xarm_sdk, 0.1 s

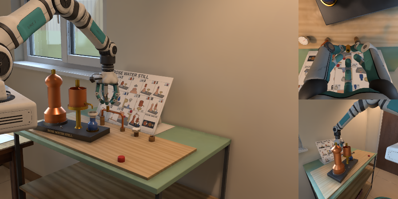R 644 303 144, 0 0 -100, 67 74 0, 32, tips 0 -24 147, 23 -8 146, 14 19 146, -14 19 146, -22 -8 146. Base. Camera -105 -936 492, 62 75 -23, 78 -63 3
arm.set_servo_cartesian([644.0, 302.9, 144.3, -179.8, 0.1, 137.7])
arm.set_gripper_position(170)
arm.move_thumb(0.0, -23.9, 146.6)
arm.move_index(22.9, -7.5, 146.2)
arm.move_middle(14.0, 19.3, 146.0)
arm.move_ring(-14.2, 19.0, 146.5)
arm.move_little(-22.2, -7.5, 146.1)
base.move(0.0, 0.0, 0.0)

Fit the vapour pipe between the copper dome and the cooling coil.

arm.set_servo_cartesian([643.2, 302.6, 137.6, -179.8, 0.1, 137.7])
arm.set_gripper_position(140)
arm.move_thumb(0.0, -19.9, 146.6)
arm.move_index(19.9, -6.5, 146.2)
arm.move_middle(12.5, 16.8, 146.1)
arm.move_ring(-11.7, 16.0, 146.5)
arm.move_little(-19.2, -6.5, 146.1)
base.move(0.0, 0.1, 0.0)
